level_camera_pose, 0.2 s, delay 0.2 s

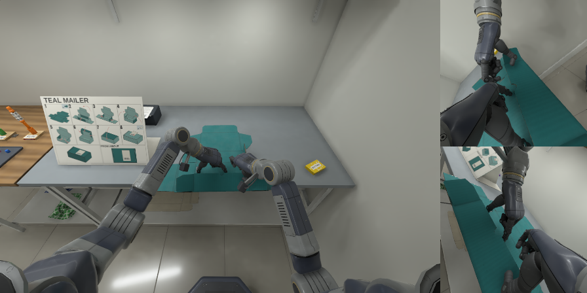R 77 561 409, -6 97 22, -56 -21 80, 33, tips 18 13 108, 16 78 107, 6 44 75, -10 40 67, -21 39 60. L -32 583 434, 1 100 9, -100 1 -3, 73, tips 16 15 122, 16 -104 124, 6 -44 74, -10 -40 66, -22 -39 60. Base. Camera 1396, 0 71 71, 100 0 0
R519640352494597522444479580033t500500500i500500500m500500500r500500500l500500500 L492646359501600509400501497073t500500500i500500500m500500500r500500500l500500500 B500500500

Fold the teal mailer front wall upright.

R520646352494598521444479580030t495503499i500499501 L492651357499600508400499497058t504493502i502512503r500500501l501501500
